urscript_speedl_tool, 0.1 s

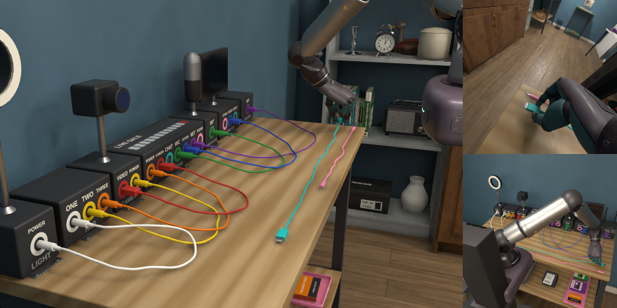R 329 358 1400, 10 96 27, 94 0 -34, 4, tips 15 32 124, 16 58 125, 7 45 63, -10 42 56, -22 42 51. Base. Camera 1196, 0 32 95, 100 0 0

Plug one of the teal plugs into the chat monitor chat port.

speedl(in_tool([0.048, -0.012, -0.164, 0.18, 0.00, -0.57]), a=5)
rq_move(255)
set_thumb([0.000, 0.000, 0.000])
set_index([0.000, 0.000, 0.000])
set_middle([0.000, 0.000, 0.000])
set_ring([0.000, 0.000, 0.000])
set_little([0.000, 0.000, 0.000])
set_base([0.000, 0.000, 0.00])
